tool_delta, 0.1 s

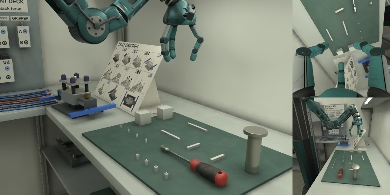R 98 101 887, -1 100 0, -96 -1 28, 75, tips 0 -46 153, 39 23 153, -39 23 153. Base. Camera 361, 0 26 97, 100 0 0

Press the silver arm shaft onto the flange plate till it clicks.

R510444501501500510501t500500500i500500500m500500500 B500500500
